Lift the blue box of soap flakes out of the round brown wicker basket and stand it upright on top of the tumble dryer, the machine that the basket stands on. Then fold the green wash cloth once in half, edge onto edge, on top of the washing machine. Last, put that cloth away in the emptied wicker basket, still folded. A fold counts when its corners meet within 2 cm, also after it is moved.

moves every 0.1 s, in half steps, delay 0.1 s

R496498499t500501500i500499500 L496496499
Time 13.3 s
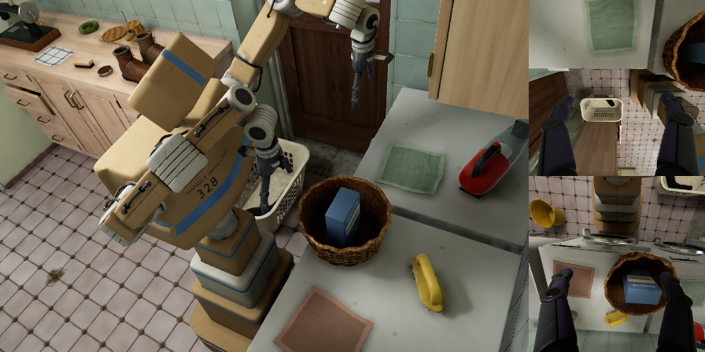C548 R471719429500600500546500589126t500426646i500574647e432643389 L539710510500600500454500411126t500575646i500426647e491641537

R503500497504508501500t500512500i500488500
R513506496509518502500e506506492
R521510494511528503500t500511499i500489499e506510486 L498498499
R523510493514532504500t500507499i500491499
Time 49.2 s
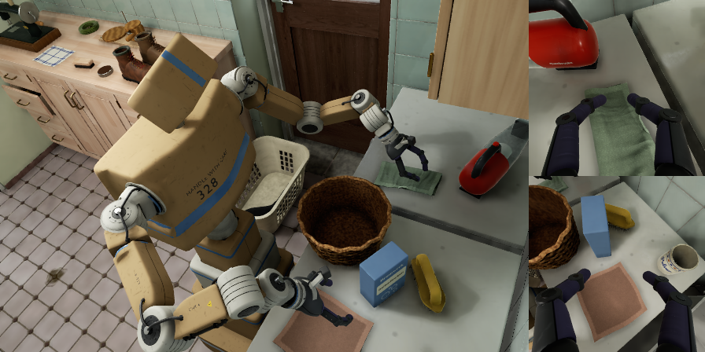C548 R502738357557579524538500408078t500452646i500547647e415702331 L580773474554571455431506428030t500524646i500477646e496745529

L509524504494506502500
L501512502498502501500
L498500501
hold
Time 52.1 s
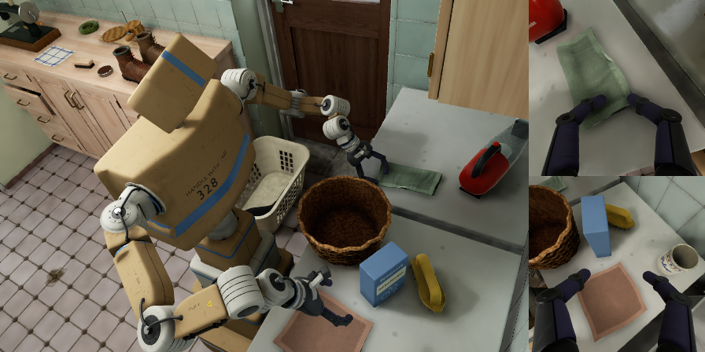C548 R502738357557579524538500408078t500452646i500547647e415702331 L549785486555577469425531442030t500523646i500477646e482748552

L503500510
L503500512t500501501
L504498513
L504498513t500502501
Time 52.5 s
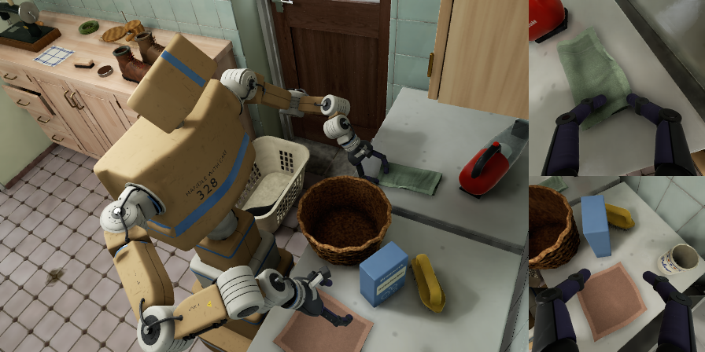C548 R502738356557579524538500408078t500452646i500547647e415702331 L550785487555577468425530442029t500522645i500477646e482748553

L504498513
L503498510
L502496508
L502494506
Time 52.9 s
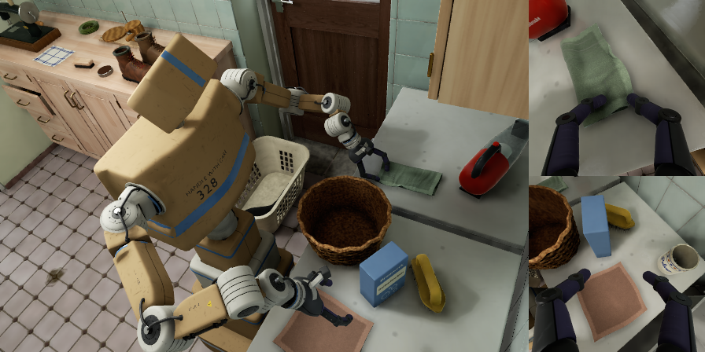C548 R502738357557579524538500408078t500452646i500547647e415702331 L551785489555577469425530442030t500523646i500477646e481747554

L501488504t500502500
L500474500498498501500e523482500
L500462494495498504500e532476497
L504466484488494508500t500499500e533476493
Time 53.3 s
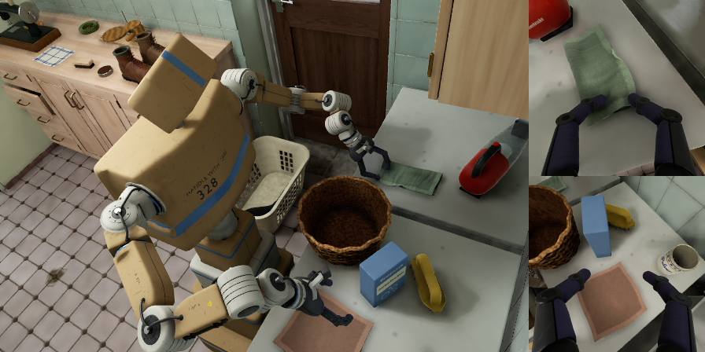C548 R502738357557579524538500408078t500452646i500547647e415702331 L552783490555577469425530441032t500525646i500477646e483745555

L509476474479490512500e527482492
L510488470475490515500e520492488
L512490468473490516500
L510492470475490513500
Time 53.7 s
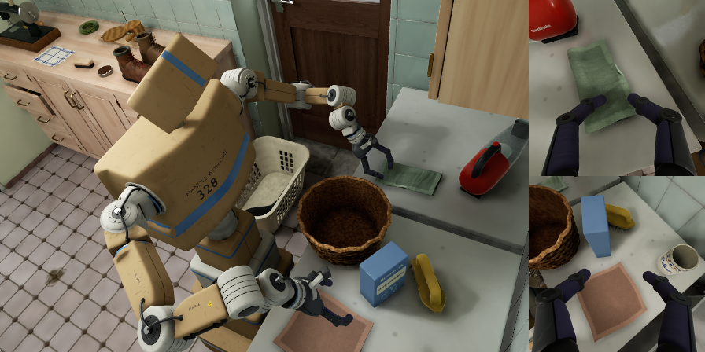C548 R502738357557579524538500408078t500452646i500547647e415702331 L553778485551577462427516434031t500524646i500477646e489741554

L508492475478490510500
L504494484487494506500
hold
hold
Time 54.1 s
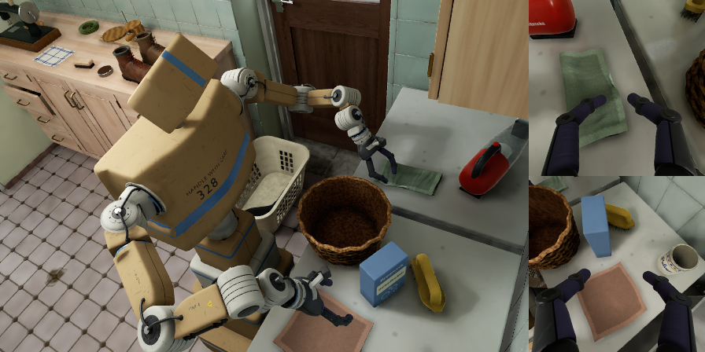C548 R502738357557579524538500408078t500452646i500547647e415702331 L555777479548575454430500428031t500524646i500477646e489743551

hold
L522498498498502499500
L548500493497504497500
L568500489497506497500
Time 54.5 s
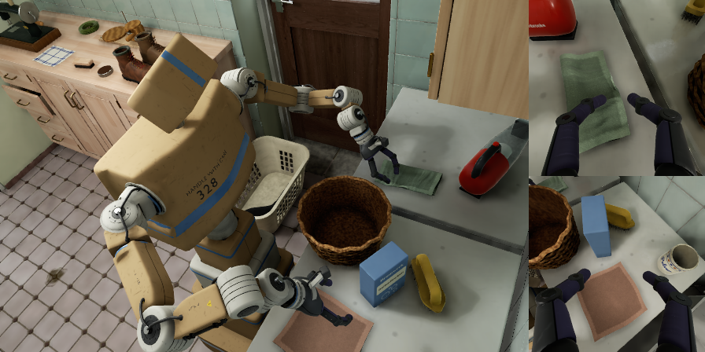C548 R502738357557579524538500408078t500452646i500547647e415702331 L559777479548574452430500429031t500524646i500477646e490743550

L573500488497508497500
L576500489496508495500
L572500490496506495500
L558498492496504495500
